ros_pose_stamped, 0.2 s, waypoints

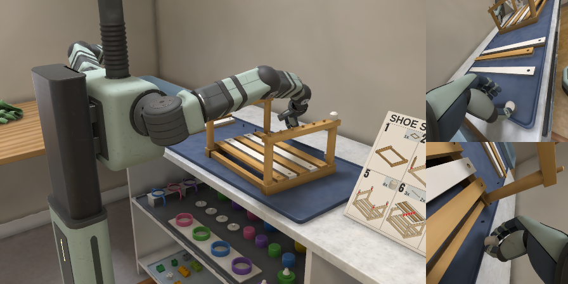R 689 -58 62, 25 -10 -96, 35 94 0, 17, tips 13 24 104, 17 54 106, 3 53 105, -11 47 102. L 380 549 65, -16 -22 -96, -81 59 0, 38, tips 13 -14 104, 18 -65 105, 3 -65 105, -10 -65 102. Base. Camera -428 -1072 634, 55 75 -38, 80 -60 -2
right_pose: {position: {x: 0.6890, y: -0.0575, z: 0.0620}, orientation: {x: 0.178, y: 0.975, z: -0.026, w: 0.133}}
right_gripper: {position: 0.0165}
right_thumb: {thumb_x: 0.0130, thumb_y: 0.0241, thumb_z: 0.1041}
right_index: {index_x: 0.0175, index_y: 0.0539, index_z: 0.1058}
right_middle: {middle_x: 0.0027, middle_y: 0.0525, middle_z: 0.1054}
right_ring: {ring_x: -0.0107, ring_y: 0.0470, ring_z: 0.1024}
left_pose: {position: {x: 0.3797, y: 0.5485, z: 0.0652}, orientation: {x: 0.451, y: -0.882, z: 0.063, w: 0.121}}
left_gripper: {position: 0.0378}
left_thumb: {thumb_x: 0.0128, thumb_y: -0.0144, thumb_z: 0.1044}
left_index: {index_x: 0.0178, index_y: -0.0646, index_z: 0.1055}
left_middle: {middle_x: 0.0033, middle_y: -0.0649, middle_z: 0.1050}
left_ring: {ring_x: -0.0102, ring_y: -0.0646, ring_z: 0.1018}
base: {forward: 0.0000, left: 0.0000, turn_left: 0.000}

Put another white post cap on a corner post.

right_pose: {position: {x: 0.6894, y: -0.0578, z: 0.0618}, orientation: {x: 0.178, y: 0.975, z: -0.026, w: 0.133}}
right_gripper: {position: 0.0020}
right_thumb: {thumb_x: 0.0139, thumb_y: 0.0340, thumb_z: 0.1010}
right_index: {index_x: 0.0177, index_y: 0.0460, index_z: 0.1035}
right_middle: {middle_x: 0.0030, middle_y: 0.0499, middle_z: 0.1041}
right_ring: {ring_x: -0.0107, ring_y: 0.0476, ring_z: 0.1024}
left_pose: {position: {x: 0.3799, y: 0.5485, z: 0.0650}, orientation: {x: 0.451, y: -0.882, z: 0.062, w: 0.121}}
left_gripper: {position: 0.0382}
left_thumb: {thumb_x: 0.0129, thumb_y: -0.0142, thumb_z: 0.1044}
left_index: {index_x: 0.0177, index_y: -0.0650, index_z: 0.1055}
left_ring: {ring_x: -0.0101, ring_y: -0.0648, ring_z: 0.1019}
